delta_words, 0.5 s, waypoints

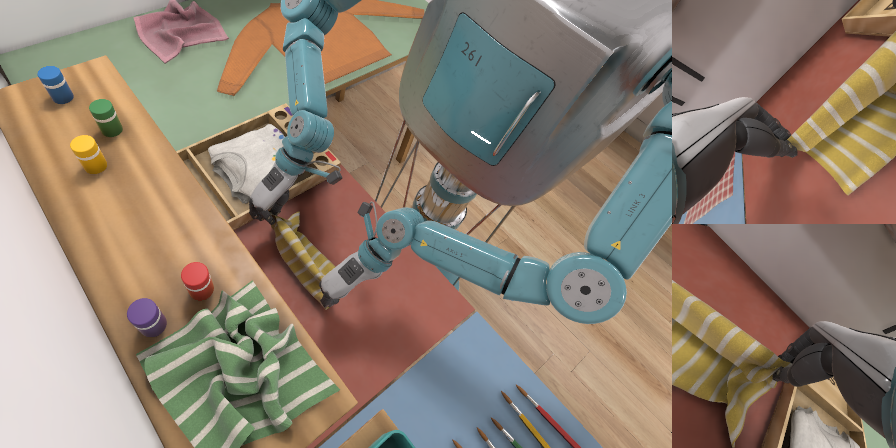R -55 779 479, 0 100 0, -79 0 -61, 0, tips 13 41 125, 22 49 125, 4 50 125. L 87 787 307, -1 100 1, 79 0 61, 0, tips 16 -40 126, 21 -53 126, 7 -50 126. Base. Camera 866, 10 85 52, 99 -11 0

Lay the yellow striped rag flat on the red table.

R left 26 up 147 near 47t506532485i496481490m501490495 L left 24 up 153 near 60 tipaway 0 open 1t504463483i498522489m498512493 B500500500
